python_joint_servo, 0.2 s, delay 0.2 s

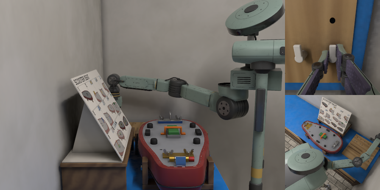R joints 35 99 -88 53 -84 96 -92, 888 -89 34, 0 0 -100, 93 36 0, 13. Torso joints 561. Base. Camera 68 1431 451, 39 -91 -15, -92 -39 -2
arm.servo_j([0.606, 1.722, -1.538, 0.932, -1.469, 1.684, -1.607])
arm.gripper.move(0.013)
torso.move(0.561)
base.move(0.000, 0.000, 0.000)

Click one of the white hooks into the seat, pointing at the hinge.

arm.servo_j([0.719, 1.778, -1.482, 1.204, -1.409, 1.724, -1.435])
arm.gripper.move(0.000)
